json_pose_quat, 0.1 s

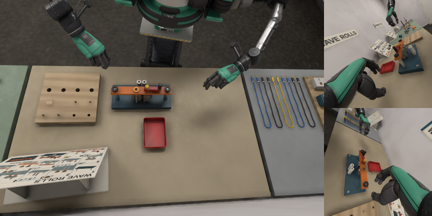R 380 -244 280, 5 1 -100, 44 90 3, 30, tips 15 24 124, 23 69 125, 6 69 125, -10 40 66, -21 39 60. L 338 243 175, 32 -39 -87, -55 67 -50, 50, tips 15 -14 124, 24 -79 126, 6 -79 126, -10 -41 66, -22 -39 59. Base. Camera 827 5 924, -41 3 -91, -13 99 9
{"right": {"position": [0.380, -0.244, 0.280], "rotation": [0.026, 0.224, 0.974, 0.011], "gripper": 0.030, "thumb": [0.015, 0.024, 0.124], "index": [0.023, 0.069, 0.125], "middle": [0.006, 0.069, 0.125], "ring": [-0.010, 0.040, 0.066], "little": [-0.021, 0.039, 0.060]}, "left": {"position": [0.338, 0.243, 0.175], "rotation": [0.088, -0.325, 0.910, -0.243], "gripper": 0.050, "thumb": [0.015, -0.014, 0.124], "index": [0.024, -0.079, 0.126], "middle": [0.006, -0.079, 0.126], "ring": [-0.010, -0.041, 0.066], "little": [-0.022, -0.039, 0.059]}, "base": [0.000, 0.000, 0.000]}

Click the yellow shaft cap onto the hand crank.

{"done": true}
